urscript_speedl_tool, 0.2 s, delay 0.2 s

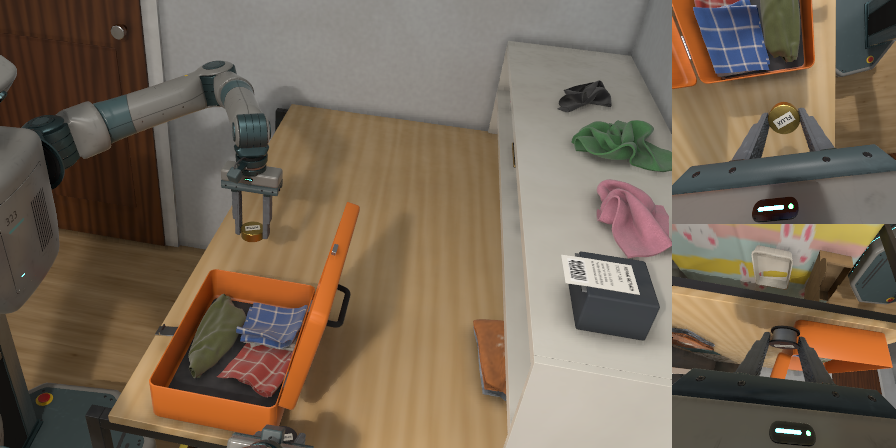R -30 980 738, 12 65 75, -99 0 16, 51. L -138 906 1257, 0 100 0, -98 0 18, 54. Base. Camera 1068, 4 57 82, 100 -6 0

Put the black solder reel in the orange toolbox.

speedl(in_tool([-0.019, 0.080, -0.049, 0.46, 0.15, 0.43]), a=5) # right
rq_move(165) # right
speedl(in_tool([0.000, 0.000, 0.000, 0.00, 0.00, 0.00]), a=5) # left
rq_move(158) # left
set_base([0.000, 0.000, 0.00])
